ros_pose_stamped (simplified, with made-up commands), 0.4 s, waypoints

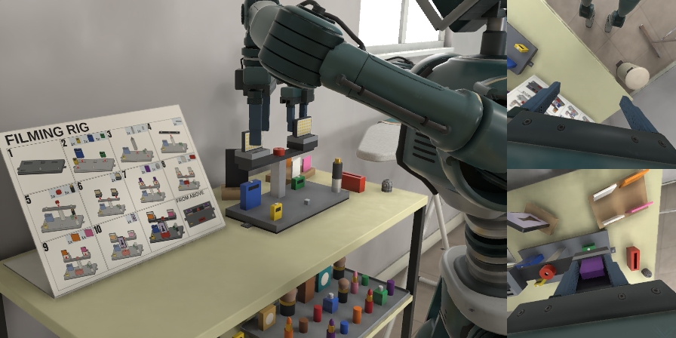R 382 -612 208, -1 1 -100, -54 -84 0, 47. L 416 -12 323, 0 0 -100, 0 100 0, 110. Base. Camera 296 927 534, 13 -95 -29, -99 -14 1
right_pose: {position: {x: 0.3823, y: -0.6125, z: 0.2080}, orientation: {x: -0.960, y: 0.279, z: 0.005, w: 0.003}}
right_gripper: {position: 0.0466}
left_pose: {position: {x: 0.4165, y: -0.0119, z: 0.3233}, orientation: {x: 0.000, y: -1.000, z: 0.000, w: 0.000}}
left_gripper: {position: 0.1100}
base: {forward: 0.0000, left: 0.0000, turn_left: 0.000}

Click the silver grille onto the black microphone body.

right_pose: {position: {x: 0.3752, y: -0.6128, z: 0.2623}, orientation: {x: -0.960, y: 0.279, z: 0.005, w: 0.003}}
left_pose: {position: {x: 0.4164, y: -0.0119, z: 0.3235}, orientation: {x: 0.000, y: -1.000, z: 0.000, w: 0.000}}
base: {forward: -0.0001, left: 0.0001, turn_left: 0.000}
